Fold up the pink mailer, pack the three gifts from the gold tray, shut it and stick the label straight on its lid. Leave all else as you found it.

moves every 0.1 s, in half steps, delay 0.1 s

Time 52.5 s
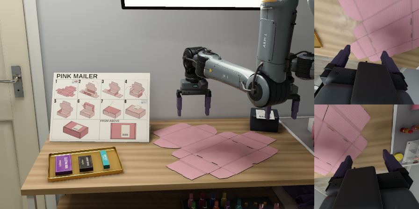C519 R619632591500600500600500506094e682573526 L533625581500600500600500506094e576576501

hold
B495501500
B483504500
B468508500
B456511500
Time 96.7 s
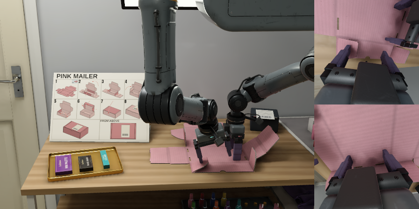C519 R574666582500600500497500600093e622564528 L553659557524593527597474502094e502575466

L502508498
L490470498
L480436497
L470424497500506506500
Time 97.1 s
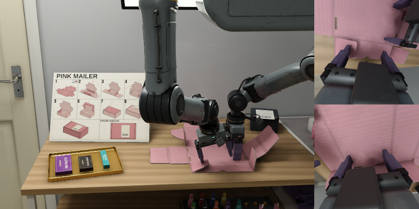C519 R574666582500600500497500600093e622564528 L551651556524593527597475502094e501575464

R498516492 L466428498501512514500
R498506492 L466452498505526514500
R496496494 L472480499507540512500
R486488495500502504500 L476496497510548510500
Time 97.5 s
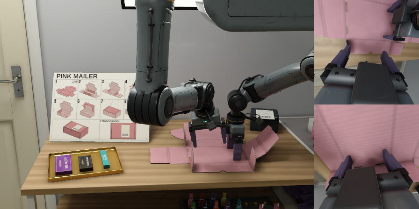C519 R573666581500600500497500600094e623564528 L545642556520594526597484483094e494574463

R474480501500500508500 L478502501510552508500
R466482502500500510500 L478504501510552510500
R462486502500500510500 L478504501509552512500
R460490500500500510500 L478504501507552512500e465498526
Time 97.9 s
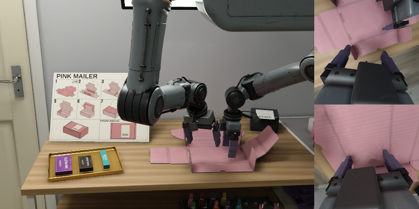C519 R567662581493600499497500600094e621564527 L540642556522594525583495445094e487574465

R458494500499500512500 L480504501505552512500
R456498500499500512500 L480504501503552514500
R460502500502500510500 L480504499501550516500
R460504500501500512500 L480504501501550518500
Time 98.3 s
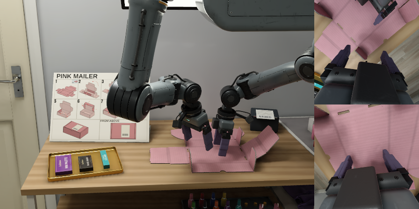C519 R557661582485599500497500600094e618564528 L535643556521596519555505417094e481574472

R462506498499500512500 L480504501499552518500
R474512499 L478504501495552518500
R488518499 L480508501495548518500
R498518498500500502500 L486520501495540514500
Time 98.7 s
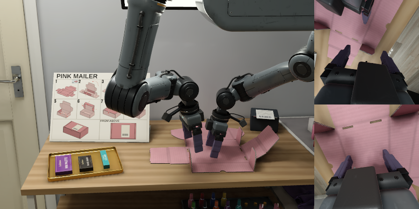C519 R552664581480598499497500600094e613563529 L531644557513599511518508402094e480573481

R500516496 L490532500494530510500
R500516494 L496542500496516506500
R500520492 L498544500498506504500
R500520490 L498528498
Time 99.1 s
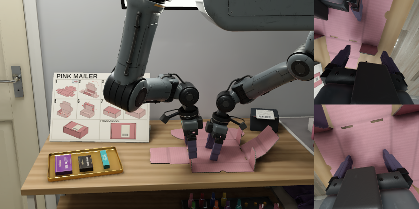C519 R552665581479598499497500600094e612563529 L530653557509599506503506400094e478572488

hold
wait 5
L500500496
hold
hold
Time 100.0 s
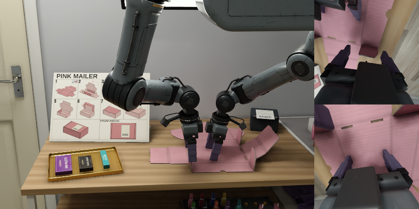C519 R552665581480598499497500600094e612563529 L530654557508599506503506400094e478572488

hold
L498516500
L500530502
L500522510
L499506514
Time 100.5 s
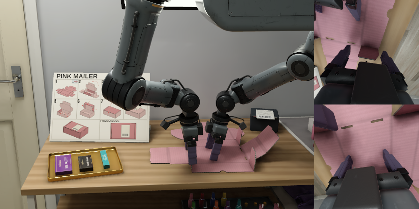C519 R552665581480598499497500600094e612563529 L530658558508599506503505400094e478572491

L497496512
L498494510
R500520490 L497490514
L497484518
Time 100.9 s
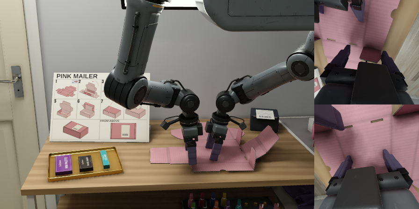C519 R552665581480598499497500600094e612563529 L530657559508600505503505400094e479572492

L497478522
L497476526
L497476528
L497476532
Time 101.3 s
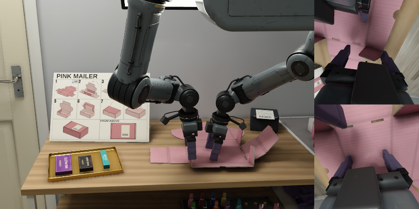C519 R552665581479598500497500600093e612563529 L530653563509600504503504400094e481572494

L496478538
R500520490500500500500 L496482540
L494490540
L496496540
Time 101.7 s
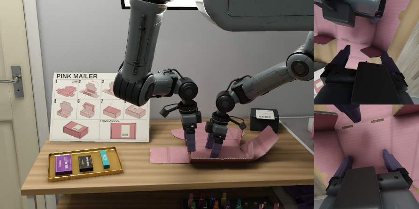C519 R552665581480598500497500600093e612563529 L530649570509600505503504400094e484572500

L496502538
L496508534
L495514530
R500516490 L495516522
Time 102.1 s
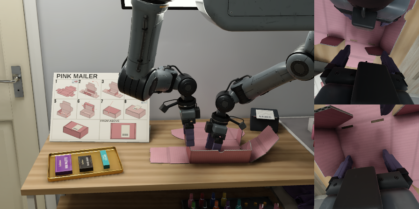C519 R552665581480598500497500600093e612563529 L529648580509600505503504400094e486570507

R500492490 L496514510
R502462492
R500430500
R502418504
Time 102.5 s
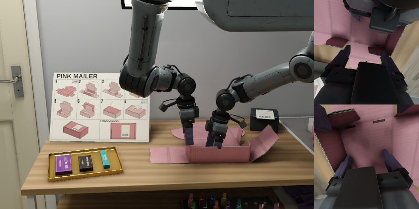C519 R552660580480598499498500600094e617565526 L529649581509600505503504400093e487570509

R500424496
R501440486
R501460470
R502482456
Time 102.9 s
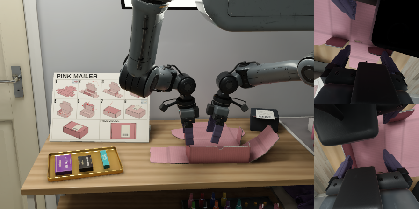C519 R552644577479598500498500600094e621567522 L529649581509599505503504400094e487569509

R502508456
R502532464
R501556480
R500572496
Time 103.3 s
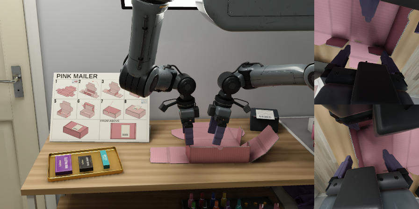C519 R552648570479598500497500600094e623569518 L529649581509599505503504400093e487569509

R502572508
R499560512
R500542510
R500528506
